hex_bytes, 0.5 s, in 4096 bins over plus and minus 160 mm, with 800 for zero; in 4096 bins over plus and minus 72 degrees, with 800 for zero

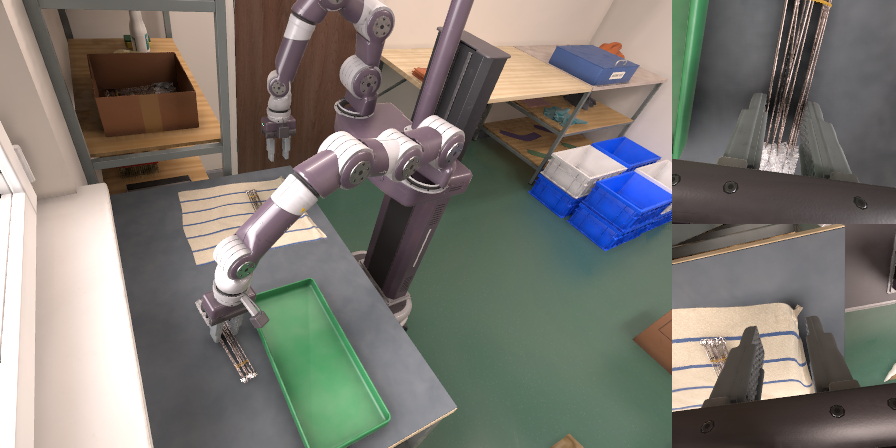R -78 687 1032, 5 99 -9, 89 -1 46, 38. L -125 762 446, -12 99 -9, -78 -15 -61, 31. Base. Camera 778, 11 67 73, 99 -15 0

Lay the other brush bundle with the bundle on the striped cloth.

8008008008008008009866F976F5847FE7FA80FFFF800800800
